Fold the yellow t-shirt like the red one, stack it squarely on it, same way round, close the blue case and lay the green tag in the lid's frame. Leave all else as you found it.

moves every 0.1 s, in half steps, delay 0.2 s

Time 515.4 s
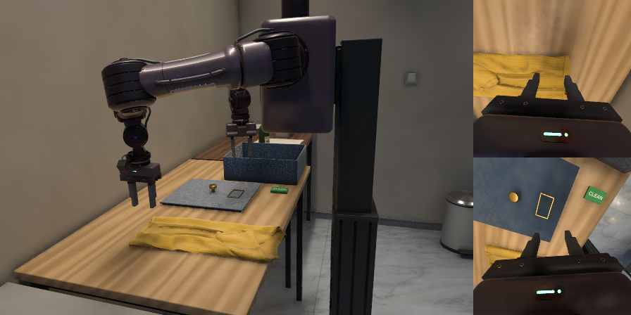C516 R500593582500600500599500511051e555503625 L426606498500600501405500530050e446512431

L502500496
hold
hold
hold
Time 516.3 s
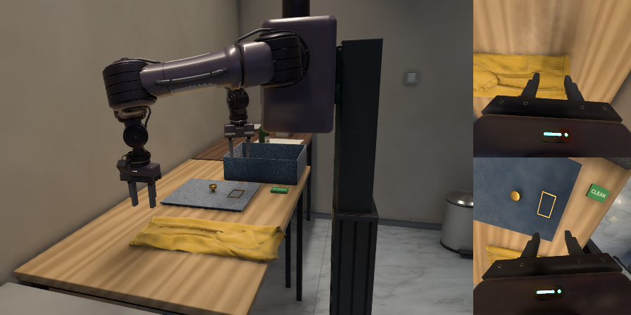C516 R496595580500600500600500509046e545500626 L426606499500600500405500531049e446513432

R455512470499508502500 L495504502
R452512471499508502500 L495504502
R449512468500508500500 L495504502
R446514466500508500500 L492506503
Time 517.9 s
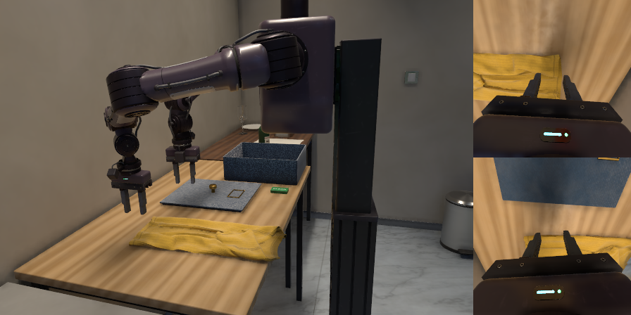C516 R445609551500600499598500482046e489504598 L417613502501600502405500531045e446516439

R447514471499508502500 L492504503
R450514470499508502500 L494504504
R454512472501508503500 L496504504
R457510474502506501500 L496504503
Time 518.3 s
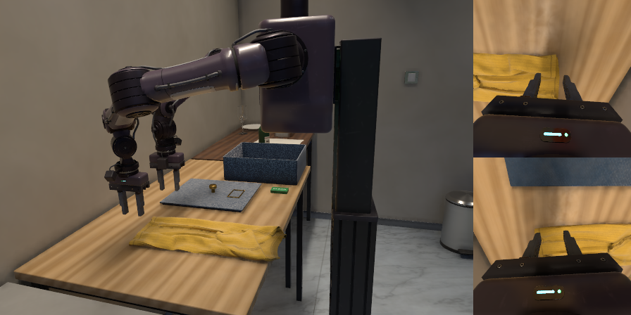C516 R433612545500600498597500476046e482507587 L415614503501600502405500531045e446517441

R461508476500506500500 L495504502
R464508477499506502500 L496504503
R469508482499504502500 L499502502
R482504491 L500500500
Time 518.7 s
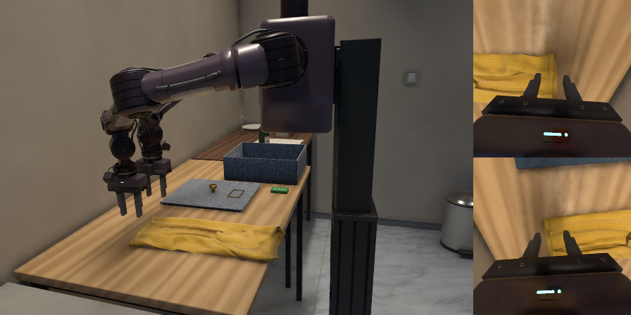C516 R423615539500600499596500471046e477511576 L414616504501600502405500531045e446517443

hold
R504498500
hold
hold
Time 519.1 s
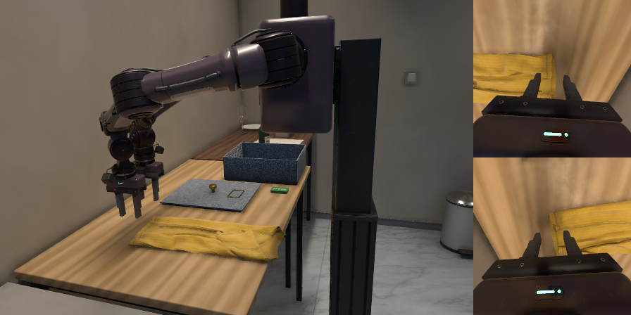C516 R419616537500600498595500470046e476512573 L413616504501600502405500531045e446517444

R502498501500502500500
R502508501 L503508499
R504524502501500498500 L502524501499500497500
R504538502499500497500 L502538501
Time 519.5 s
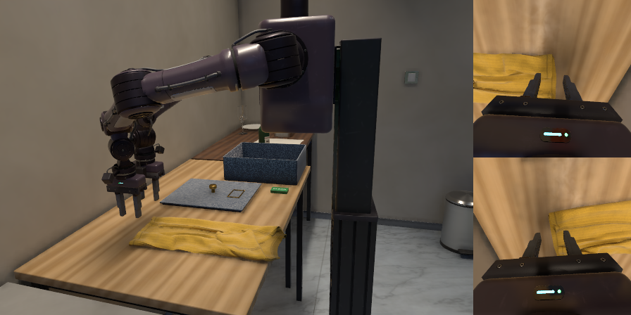C516 R419616537499600498595500469046e476512573 L413616504501600502405500531045e447518444

R502544501497500496500 L502544501499500497500
R504550502497500496500 L503548499499498497500
R503550504499500497500 L504550502499500497500
R504546502500500496500 L504548500497500496500
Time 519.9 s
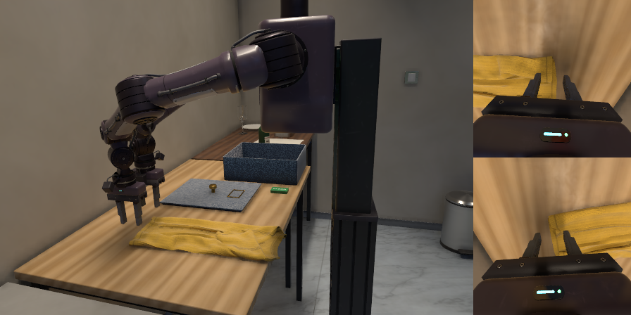C516 R419625537502600497595497469046e476519568 L413625504503600501405503531045e448523449

R504540502 L503540499499500497500
R504528502 L503526499501500498500
R504510502500502500500 L503510499
hold
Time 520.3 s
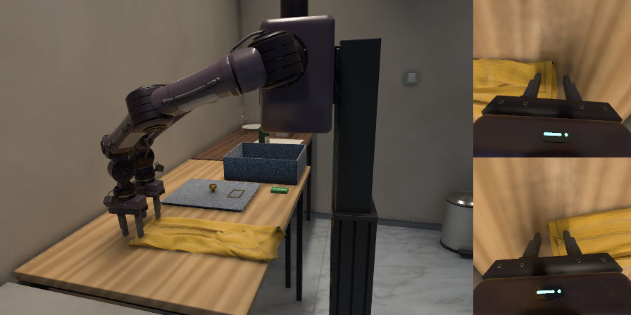C516 R419635538505600497595494469046e476526560 L413635504506600500405506531045e451529455

R506498501500500500500 L504498500
hold
hold
hold
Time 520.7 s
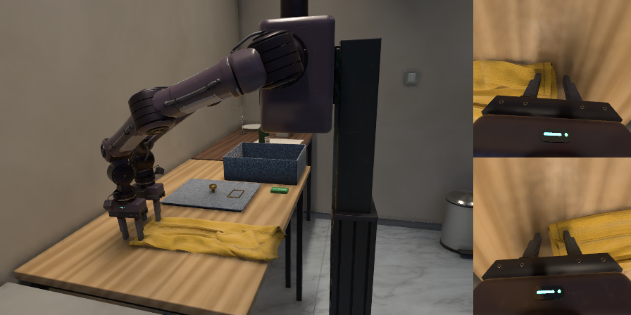C516 R419636538505600497595494469046e476526560 L413636505506600500405506531045e451529456

R507498504
hold
R505496503
hold
L505498498
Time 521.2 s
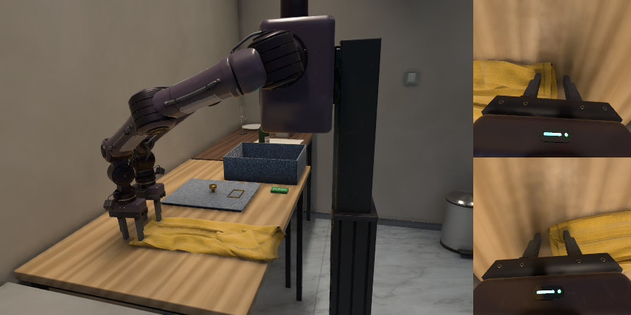C516 R419636538505600497595494469046e477526561 L413636505506600500405506531045e451529456

hold
R504500500
R504502500 L503502499
R506504501 L503504499
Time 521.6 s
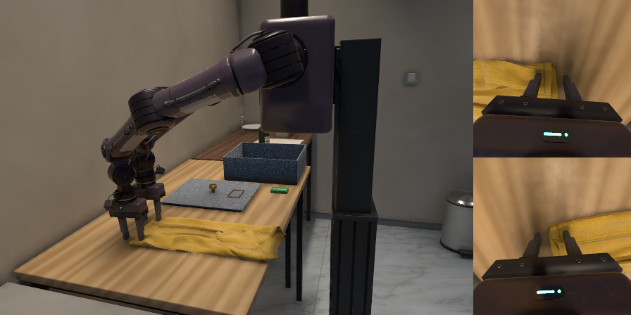C516 R419636539505600497595494469046e477526561 L413636505506600500405506531045e451529456

R506504501 L504504500
R504504500
R504502500 L505500498
R506502501 L504502497
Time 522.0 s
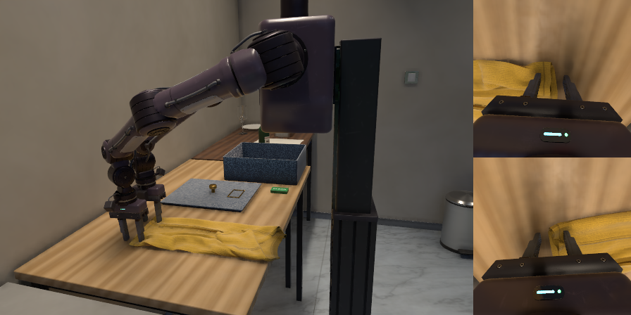C516 R419638538505600497595494469046e477527560 L413637505506600500405506531045e451530457

R506502501 L504504497
hold
R504502500 L503502499
hold
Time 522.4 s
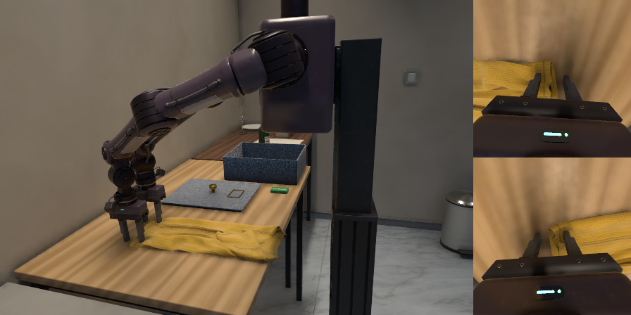C516 R420638538505600497595494469046e477528559 L413638505506600500405506531045e452530457

hold
hold
R506502501500500500491 L505502498500500500491
R509504500 L508502497
R513504497 L511502496
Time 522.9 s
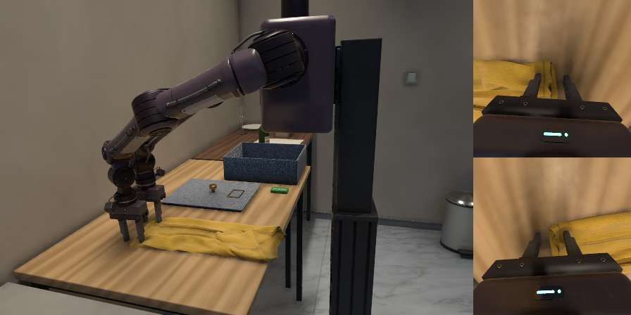C516 R420638538505600497595494469046e477528559 L413638505506600500405506531045e452530457

R514502498 L512502495
R514502498 L511502496499500502491
R512504499499500502491 L511504496
R510504498 L508504497500500500491
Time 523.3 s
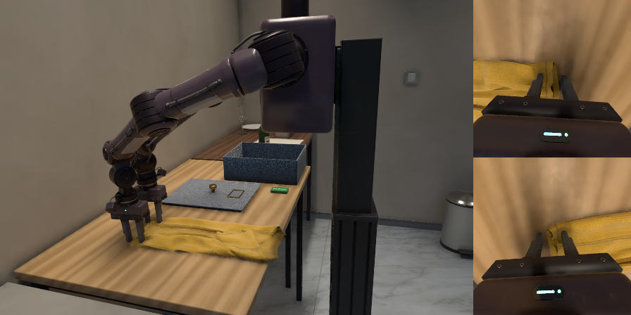C516 R421638538506600497595494469036e477527561 L415638504506600500405506531027e451530455

R509504500502500501491 L511504496
R510504498 L508504497502500501492
R506504501500500500491
L504504497500500500495
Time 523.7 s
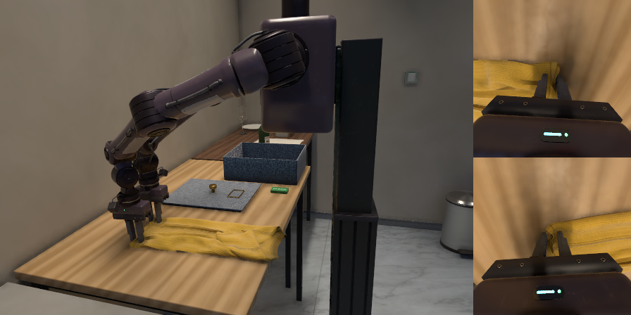C516 R423638537505600497595494469020e477527563 L416638504506600500405506531011e451530454

R504504502500500500495
L504504500500500500497
R504504502502502501497
hold
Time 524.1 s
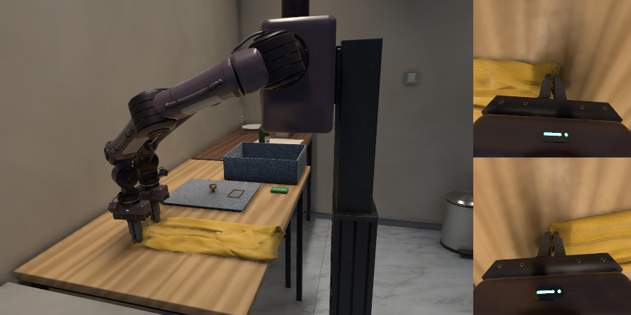C516 R423637537506600497595493469006e477527563 L416638504506600500405506530003e451530453

R503504504499500502500
L504504500500500500497
R504504502500500500497
hold
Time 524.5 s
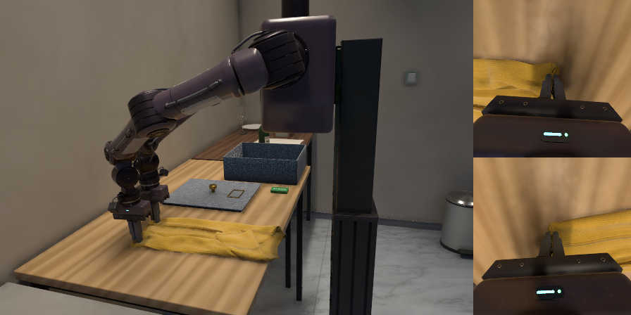C516 R423637537505600496595494469004e477527564 L416638504506600500405506530003e451530453

hold
R504496502 L504494500
R504486502 L504484500
R506476501 L504476500500502500500
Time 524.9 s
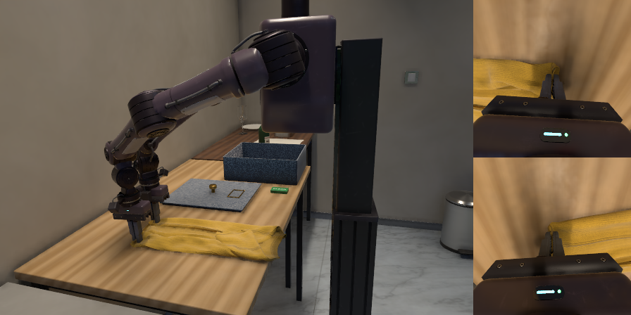C516 R423637537505600496595494469004e477526564 L416637504506600500405506530003e451530453

R507470499 L507472499
R508466497 L508468497
R512466499502498501500 L509466496
R513466497 L511464496
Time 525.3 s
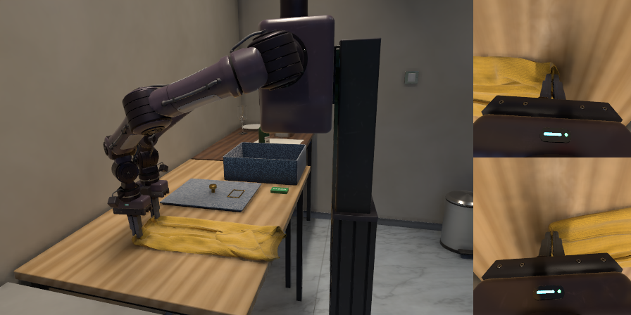C516 R423632537505600497595494469004e477523568 L417632504506600500405506531003e449527449

R513464496 L513464497
R515464496 L515464496
R517466497 L519464494
R521468495 L519466494
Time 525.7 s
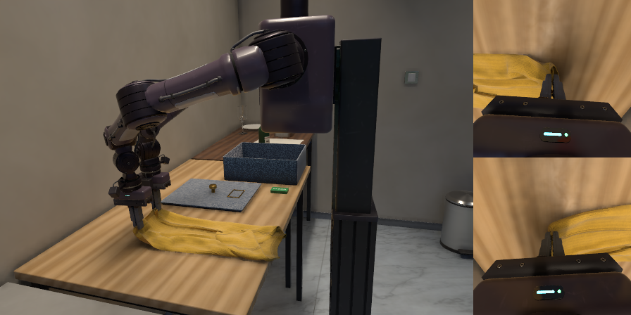C516 R426624537505600497595495469004e477518574 L419624503506600500405506531003e448523445

R521468495 L519470494
R521470495 L518472496
R520474497 L518472496
R518478496 L518476496
